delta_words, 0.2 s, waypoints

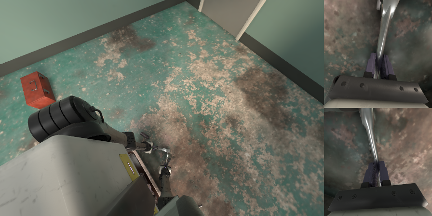R 33 1121 -138, 7 96 28, 98 -2 -19, 12. L -88 1123 21, 36 93 -2, -19 6 -98, 16. Base. Camera 1144, 0 93 36, 100 0 0

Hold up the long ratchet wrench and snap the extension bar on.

R down 1 tipaway 0 open 27 L down 1 tipaway 0 open 23 B500500500
